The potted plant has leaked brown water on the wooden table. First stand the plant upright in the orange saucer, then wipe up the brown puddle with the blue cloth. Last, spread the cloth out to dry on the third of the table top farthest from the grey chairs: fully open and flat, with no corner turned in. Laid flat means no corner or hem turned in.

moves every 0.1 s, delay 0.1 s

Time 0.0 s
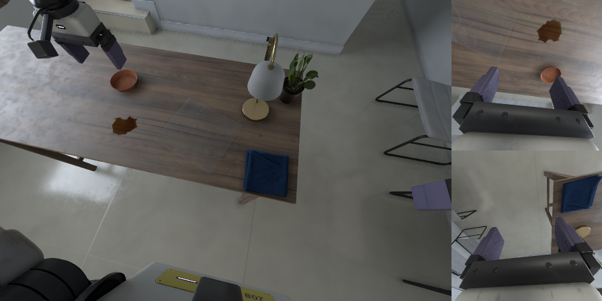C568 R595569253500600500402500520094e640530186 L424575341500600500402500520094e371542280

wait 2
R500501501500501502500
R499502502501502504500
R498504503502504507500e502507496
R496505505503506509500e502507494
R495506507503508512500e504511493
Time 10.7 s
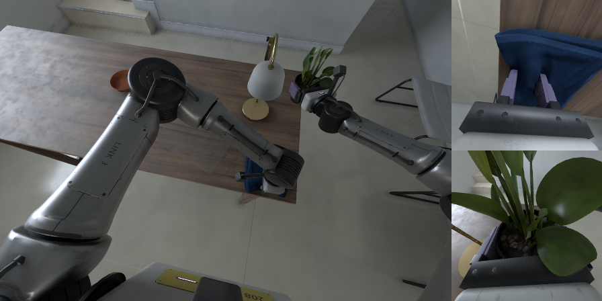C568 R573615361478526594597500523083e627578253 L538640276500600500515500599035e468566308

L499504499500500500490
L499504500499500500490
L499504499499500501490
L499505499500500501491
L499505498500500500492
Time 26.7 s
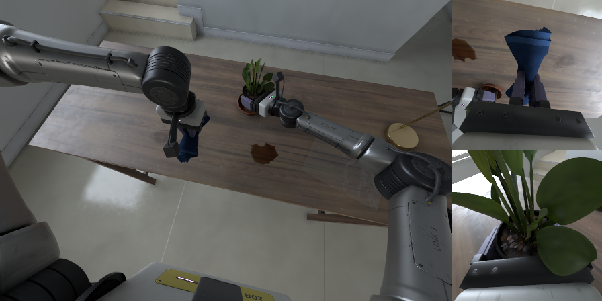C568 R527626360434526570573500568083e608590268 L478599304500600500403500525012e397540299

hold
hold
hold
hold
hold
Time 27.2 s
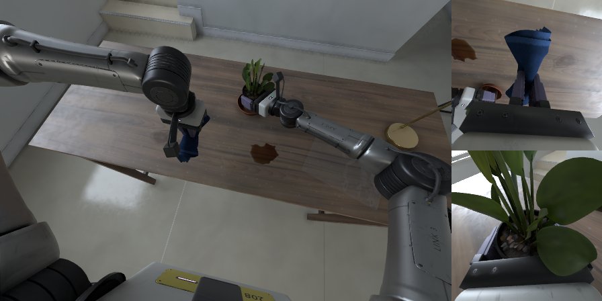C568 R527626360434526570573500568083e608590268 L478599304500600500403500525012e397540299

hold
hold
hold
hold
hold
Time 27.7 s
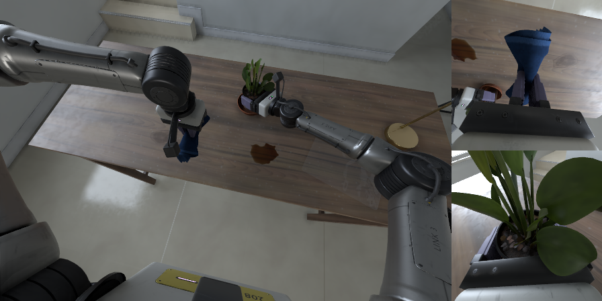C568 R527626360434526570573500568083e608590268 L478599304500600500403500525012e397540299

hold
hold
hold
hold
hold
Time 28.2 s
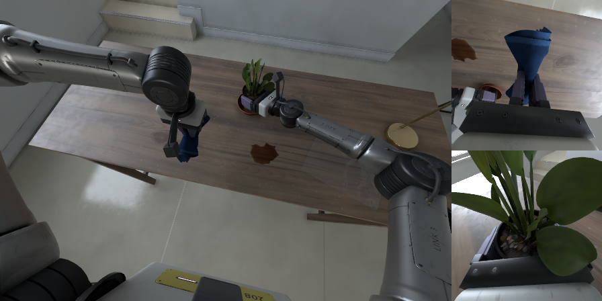C568 R527626360434526570573500568083e608590268 L478599304500600500403500525012e397540299

hold
hold
hold
hold
R501502500500500500511
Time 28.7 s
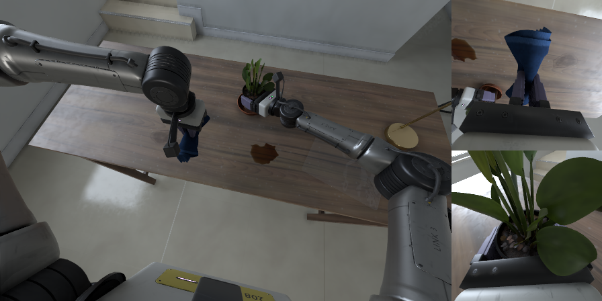C568 R527626360434526570573500568083e608590268 L478599304500600500403500525012e397540299

hold
hold
hold
hold
hold
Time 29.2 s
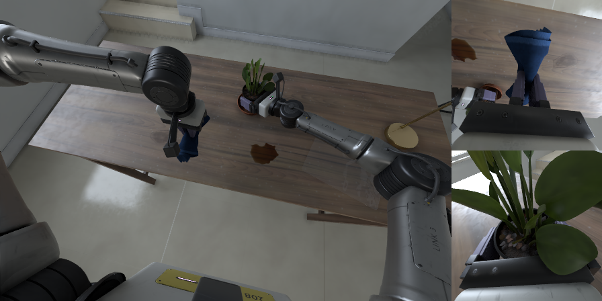C569 R527626360434526570573500568094e608591268 L478599304500600500403500525012e397540299

hold
hold
hold
R502499497 L502501500
R506498493 L504502500
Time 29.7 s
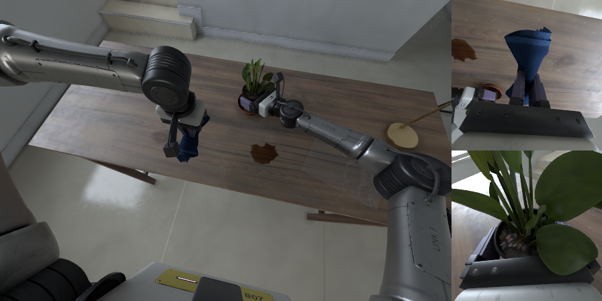C569 R527626360434526570573500568094e608591268 L478599304500600500403500525012e397540299

R514496486 L509505500500499500500
R522495479 L513508500
R526494474499498499500 L517511500500498500500
R528493472498496498500 L518512499
R530492472496492495500 L520514499500498500500
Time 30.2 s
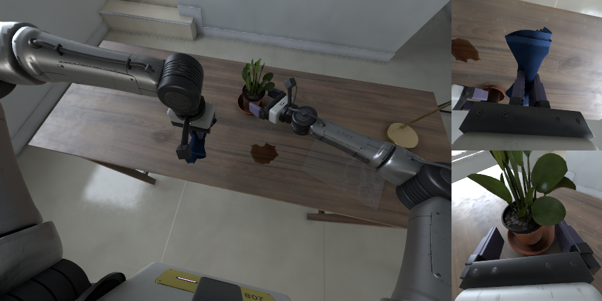C569 R536624350433527569572500570094e617588261 L484603304500600500403500524012e402541302

R532492472493488491500 L522517500500497500500
R535491472491483487500 L525520500500497500500
R537491471490480484500 L527522499
R537491469490478482500e509449489 L527523498500498500500e530510510
R535491469490478481500e505453490 L525525497e528511509
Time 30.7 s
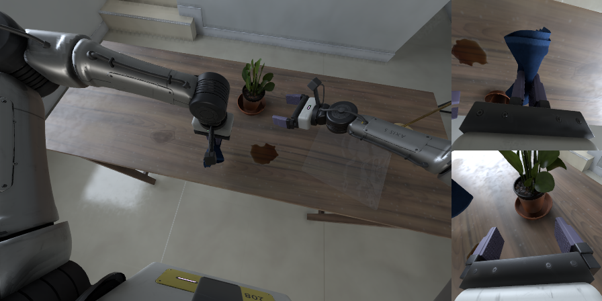C568 R553620336426549546552498586094e628568252 L496612303500600500402500522012e415545307

R534491469492478480500e502458491 L523526496e528513508
R532491470493478479500e501465491 L522526496e527514507
R531491469495478478500e504477488 L522525495
R531491468496479478491e507487485 L521524495
R531492467498479478500e509491482 L520522495
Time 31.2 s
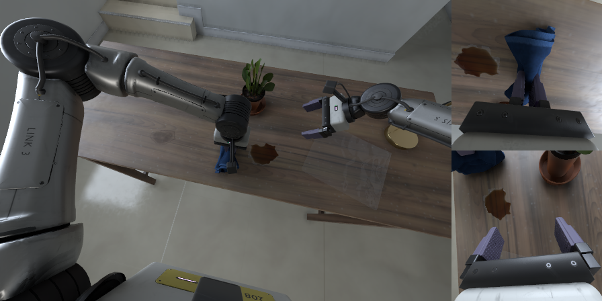C568 R570615320438577512515496599094e631550246 L508626301500600500402500521012e430552311

R529491466499479478476e508489482 L519519496
R528490466501478478500e509490480 L518516497
R526490465503478479463e510494478 L516514497
R525491464504478479500e511494474 L515512496
R525491463505478479467e511495472 L515511497
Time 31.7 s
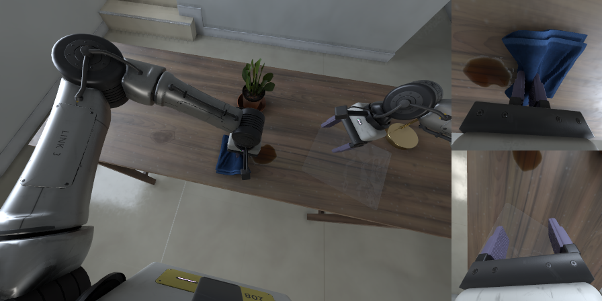C568 R584610302469595497477496597069e636545236 L517634299500600500402500521012e441558312

R524490465506478480500e511497471 L515510497
R523491467505479481500e511501471 L515510497
R516494476503485486500e508506480 L514508497
R508497488502492492500e505507489 L512506497
R503498497e502505497 L508503498
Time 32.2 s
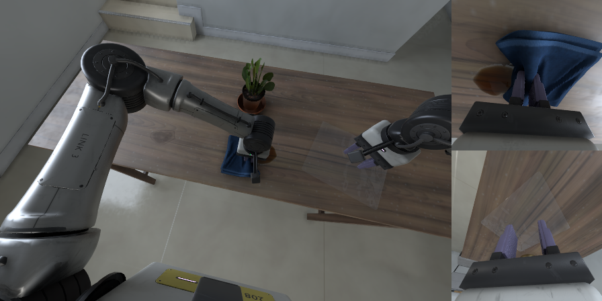C569 R594606286499600500446499584040e641545222 L524639298499600500402500521012e449562312

L504502500500499499500
hold
hold
hold
L501502502
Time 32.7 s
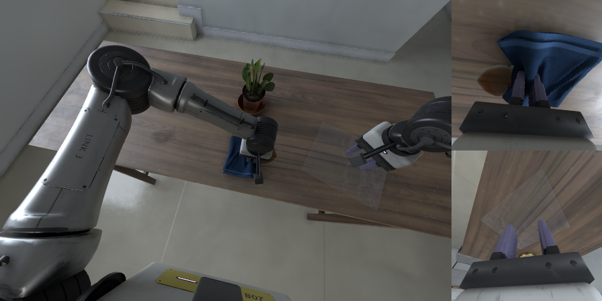C568 R595606286500600500445500584040e642547221 L526640298500600500402500520012e451563312

L502502505
L503501511
R500500500 L504501517
L506502522
L507502524
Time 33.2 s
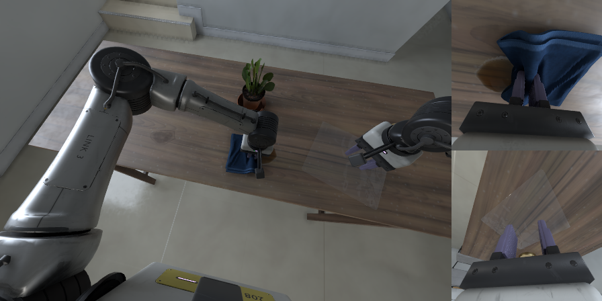C569 R595606286500600500445500584040e642547221 L528640302500600499402500520011e452564312

L508502524
L510502522
L514502514
L518501505
L515501494
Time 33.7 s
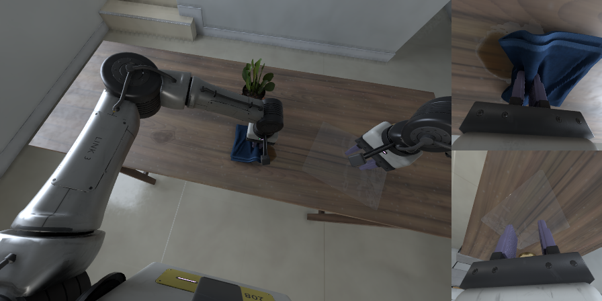C568 R594606286500600500445500584040e642547221 L533640312500600499402500520012e455566311

L509502485e509497499
L502502478
L498502474
L496502473
L497502473
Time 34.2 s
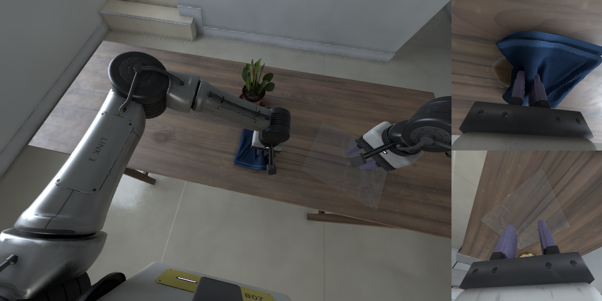C568 R595606286500600500445500584040e642547221 L536640303500600500402500520012e459565310

L502502477
L507502482
L513502493
L516502503
L514501514
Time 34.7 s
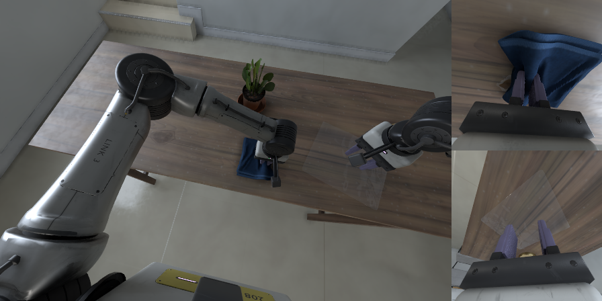C568 R594606286500600500445500584040e642547221 L539640296500600500402500520012e463565310

L510501521
L507502525e505500499
L507502526e507501498
L508501524
L510501520
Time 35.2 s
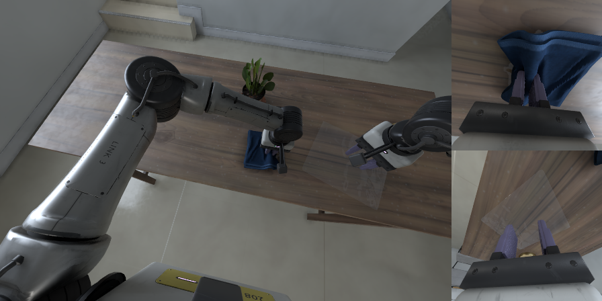C569 R594606286500600500445500584040e642547221 L544640306500600499402500520011e467566309

L513502510
L516502498
L512502487
L506501479
L499501476
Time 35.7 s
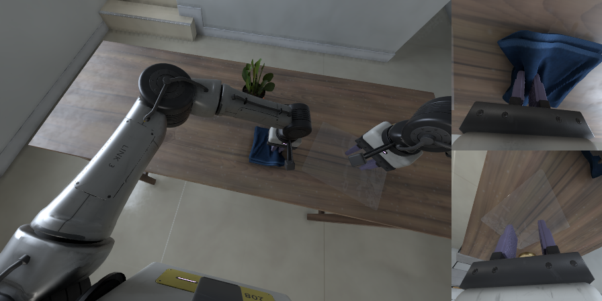C568 R595606286500600500445500584040e642547221 L550640307500600500402500520012e472568307

L495500475
L490494478
L484486482e488483504
L477475488e480475506
L471466494e472472507
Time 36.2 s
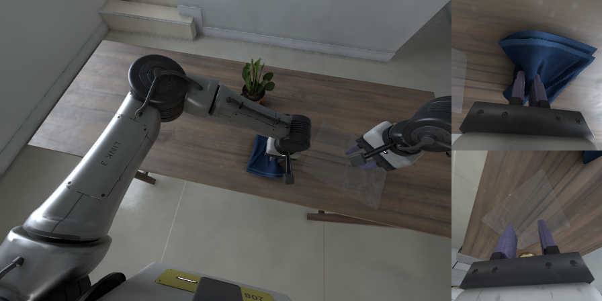C569 R595606286500600500445500584040e642546221 L545635296501600500402501520012e469564308

L465462498500501501500e463475508
L459464501500503501500e460474506
L454467503500506500500
L449470505500508500500
L444473507499511501500
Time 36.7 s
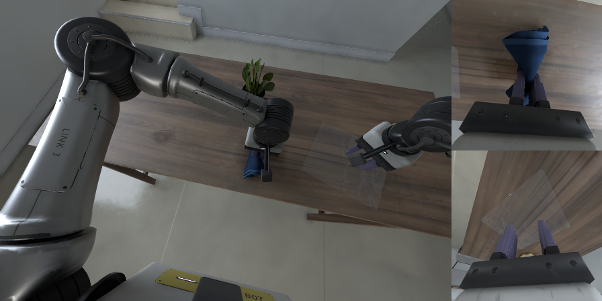C569 R595606286500600500445500584040e642547221 L526618296501600501403501526012e451551311

L442475508499513501500
L442478509500513501500
L446480508500512501500e443488489
L458484506500510501500
L473489504500507500500
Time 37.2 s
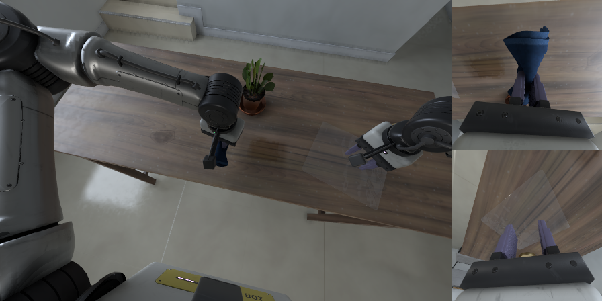C569 R594606286500600500445500584040e642547221 L498607300500600500411500545012e421545309

L487495502500504500500
hold
hold
hold
L500500500500502500500
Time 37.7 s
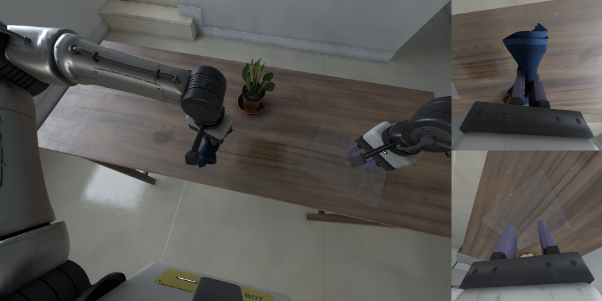C569 R595606286500600500445500584040e642547221 L493605301500600500412500548012e413544306

L501500499500503500500
L503500497500505500500
L506500493500510501500
L511501488500517501500
L515501484500522500500
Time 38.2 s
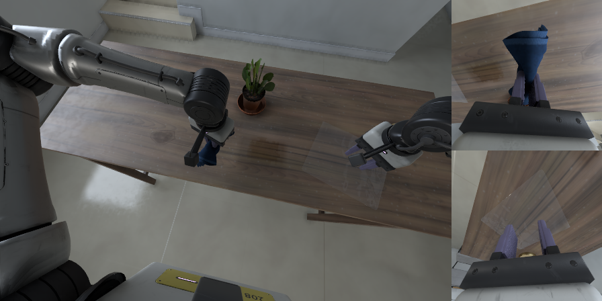C568 R594606286500600500445500584040e642547221 L495605299500600500418500557012e414544307

L519501480500527500500
L520502479500530500500e525499505
L522503478500531500500e527500505
L522504479500531499500e528502504
L522506480500531500500
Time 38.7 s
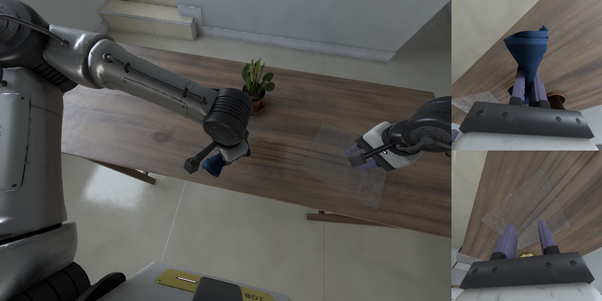C568 R595606286500600500445500584040e642546221 L504606288500600500454500589011e426544309

L521509481500530500500
L522512483500530500500
L522514486500529500500
L521517491500526500500
L518520498501521499500
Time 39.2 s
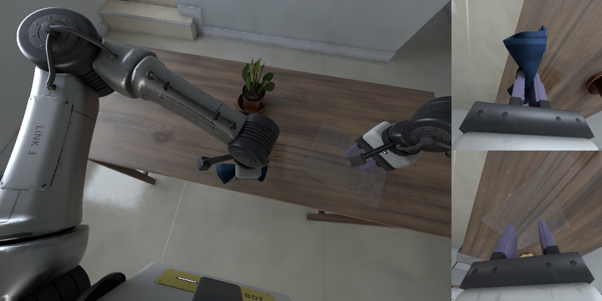C569 R595606286500600500445500584040e642546221 L516612280500600500504500600011e441548311

L515523507503516499500
L512524515504510499500
L510526522505505499500e506512501
L508526526505502499500e506510500
L507524527506501499500
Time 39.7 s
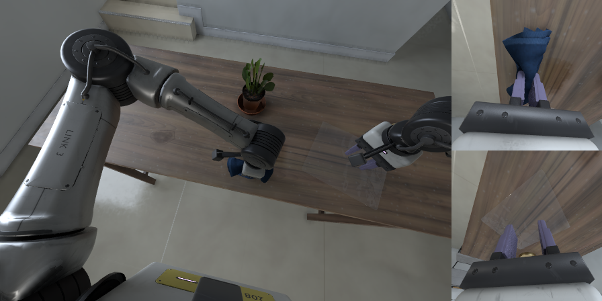C568 R595606286500600500445500584040e642546221 L522624286501600506524494597011e448556312

L506520526506500498500
L506517525507500498500
L505516525507500498500
L505514523506501499500
L504511519505500499500
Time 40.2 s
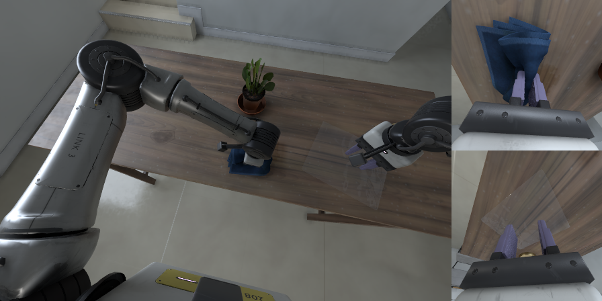C569 R595606286500600500445500584040e642546221 L526634299504599516524484596011e449561312

L503508514504500499500
L502505508
L501503504
hold
hold
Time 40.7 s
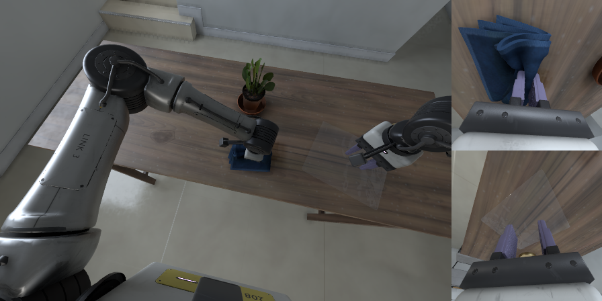C569 R595606286500600500445500584040e642546221 L527637304505598519524480595011e450563312

hold
hold
L500501500
hold
hold
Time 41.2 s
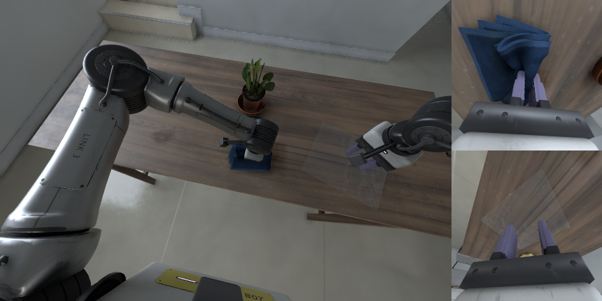C568 R595606286500600500445500584040e642546221 L527637304505598520524480595011e450563312

hold
hold
hold
hold
hold
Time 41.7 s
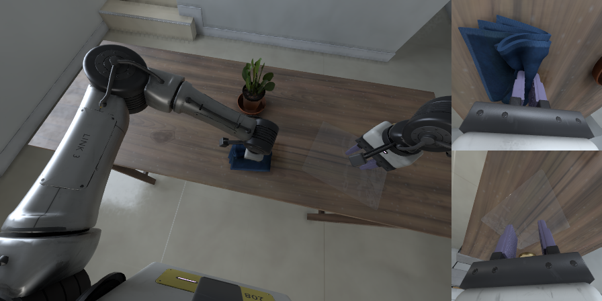C568 R595606286500600500445500584040e642546221 L527637304505598520524480595011e450563312

hold
hold
hold
hold
hold
